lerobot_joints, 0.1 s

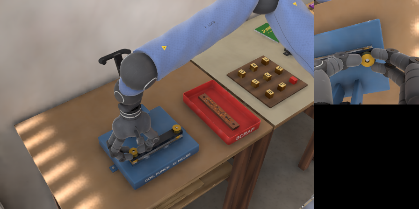R joints 117 -2 -97 99 -77 26 119, 594 254 884, -1 1 -100, 28 96 0, 17, tips 0 -21 158, 15 18 160, -15 19 160. Torso joints 445. Camera -10 579 1779, 58 -40 -71, -57 -82 -1
{"j1.pos": 117.2, "j2.pos": -2.0, "j3.pos": -97.1, "j4.pos": 99.4, "j5.pos": -76.8, "j6.pos": 25.7, "j7.pos": 118.9, "grip.pos": 11, "thumb_x.pos": 0.0, "thumb_y.pos": -20.7, "thumb_z.pos": 158.0, "index_x.pos": 15.2, "index_y.pos": 17.6, "index_z.pos": 159.7, "middle_x.pos": -15.2, "middle_y.pos": 19.5, "middle_z.pos": 160.4, "t1.pos": 445.4}

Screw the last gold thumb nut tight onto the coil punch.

{"j1.pos": 115.2, "j2.pos": -2.1, "j3.pos": -95.2, "j4.pos": 98.7, "j5.pos": -79.7, "j6.pos": 24.3, "j7.pos": 141.6, "grip.pos": 1, "thumb_x.pos": 0.0, "thumb_y.pos": -18.2, "thumb_z.pos": 156.5, "index_x.pos": 15.2, "index_y.pos": 16.0, "index_z.pos": 158.6, "middle_x.pos": -15.2, "middle_y.pos": 16.5, "middle_z.pos": 159.4, "t1.pos": 445.8}
